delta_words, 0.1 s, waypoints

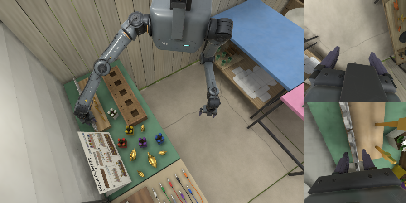R -545 1226 476, 1 100 1, 87 -1 49, 40. L 357 1278 533, 0 100 0, -98 0 19, 94. Base. Camera 2117, -5 89 46, 100 6 0

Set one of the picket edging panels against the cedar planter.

R left 1 down 11 tipaway 0 close 40 L left 1 B500499500
